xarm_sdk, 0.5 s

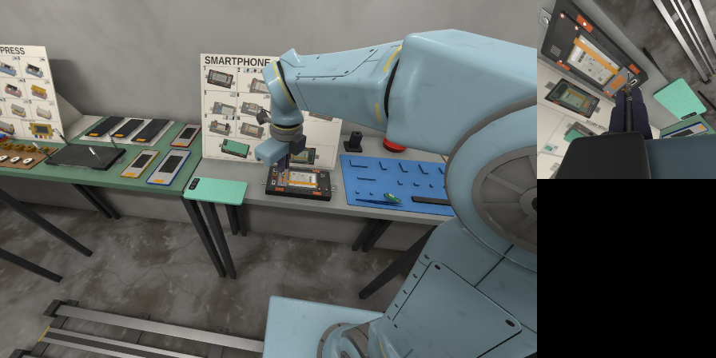R 387 209 99, 0 -1 -100, -82 57 -1, 7. Base. Head 8 46. Camera 20 196 427, 69 10 -72, 14 -99 0
arm.set_servo_cartesian([386.9, 209.1, 99.2, -179.5, -0.7, -124.6])
arm.set_gripper_position(82)
base.move(0.0, 0.0, 0.0)
head.move(8.1, 46.0)

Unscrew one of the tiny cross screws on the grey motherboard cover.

arm.set_servo_cartesian([387.2, 212.1, 94.1, -179.8, -0.7, -79.2])
arm.set_gripper_position(0)
base.move(0.0, -0.1, 0.0)
